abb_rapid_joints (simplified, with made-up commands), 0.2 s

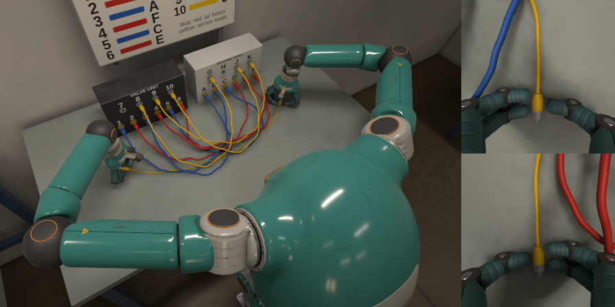R joints 85 77 -63 111 85 -82 16, 485 -271 -1, 6 0 -100, 78 62 5, 20, tips 0 -19 128, 12 18 130, -12 19 131. L joints 81 86 -63 105 90 -74 -4, 506 346 -1, 11 -5 -99, -73 67 -12, 19, tips 0 18 127, 12 -18 130, -12 -18 131. Torso joints 415. Base. Camera -86 341 850, 46 -32 -83, -53 -85 3
T_ROB_R: MoveAbsJ [84.7,77.3,-63.3,111.1,85.4,-82.4,15.6], v10, fine, tool0;
T_ROB_R: g_MoveTo 19.9;
T_ROB_R: Set_thumb [0.0,-18.8,128.1];
T_ROB_R: Set_index [11.5,17.8,130.1];
T_ROB_R: Set_middle [-11.5,18.6,130.8];
T_ROB_L: MoveAbsJ [81.3,86.0,-63.5,104.6,90.0,-73.9,-3.5], v10, fine, tool0;
T_ROB_L: g_MoveTo 19.4;
T_ROB_L: Set_thumb [0.0,18.3,127.5];
T_ROB_L: Set_index [11.5,-18.0,130.4];
T_ROB_L: Set_middle [-11.5,-18.4,130.6];
Set_torso [414.5];
Set_base [0.0,0.0,0.0];

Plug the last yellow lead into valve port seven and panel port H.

T_ROB_R: MoveAbsJ [84.9,77.1,-63.3,111.1,85.4,-82.6,15.8], v10, fine, tool0;
T_ROB_R: g_MoveTo 21.4;
T_ROB_R: Set_thumb [0.0,-19.7,129.9];
T_ROB_R: Set_index [11.5,18.8,131.2];
T_ROB_R: Set_middle [-11.5,18.5,130.3];
T_ROB_L: MoveAbsJ [81.0,86.1,-63.4,104.6,90.2,-73.2,-3.4], v20, fine, tool0;
T_ROB_L: g_MoveTo 11.5;
T_ROB_L: Set_thumb [0.0,15.3,129.9];
T_ROB_L: Set_index [11.5,-13.6,130.4];
T_ROB_L: Set_middle [-11.5,-14.0,130.6];
Set_base [0.1,0.0,0.0];
